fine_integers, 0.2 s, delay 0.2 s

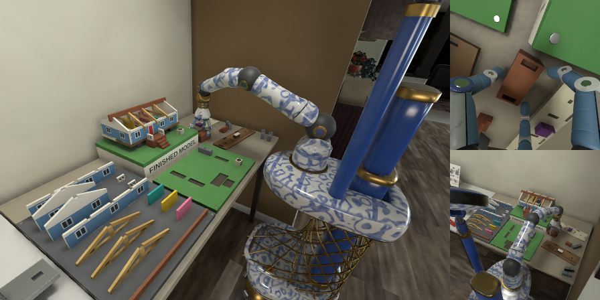R 662 -71 32, 0 6 -100, 99 -15 -1, 78, tips 0 -46 147, 41 24 147, -41 24 147. Base. Camera 52 821 558, 39 -77 -51, -87 -48 7
66230,-7056,3181,-23471,-20244,-606,7806,0,-4626,14672,4096,2367,14667,-4118,2372,14681,0,0,0

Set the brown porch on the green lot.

66172,-7122,2252,-23490,-20246,-623,7200,0,-4476,14659,3942,2276,14642,-3880,2281,14655,-8,4,0
